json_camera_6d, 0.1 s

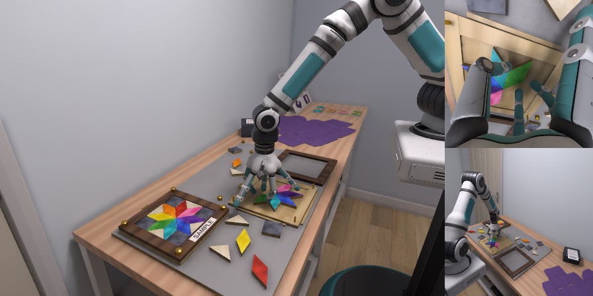R 130 145 836, 3 92 40, -37 -36 86, 48, tips 0 -33 147, 110 -36 132, 18 25 146, -19 26 147, -108 -35 134. Base. Camera 520, -3 -92 -40
{"arm": {"position": [0.130, 0.145, 0.836], "rotation": [-0.928, 0.172, -0.330, -0.371, -0.358, 0.857], "gripper": 0.048, "thumb": [0.000, -0.033, 0.147], "index": [0.110, -0.036, 0.132], "middle": [0.018, 0.025, 0.146], "ring": [-0.019, 0.026, 0.147], "little": [-0.108, -0.035, 0.134]}, "base": [0.000, 0.000, 0.000]}

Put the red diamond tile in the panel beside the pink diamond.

{"arm": {"position": [0.128, 0.139, 0.822], "rotation": [-0.903, 0.196, -0.382, -0.428, -0.346, 0.835], "gripper": 0.068, "thumb": [0.000, -0.043, 0.147], "index": [0.113, -0.037, 0.129], "middle": [0.025, 0.035, 0.147], "ring": [-0.025, 0.035, 0.147], "little": [-0.111, -0.036, 0.130]}, "base": [0.000, 0.000, 0.000]}
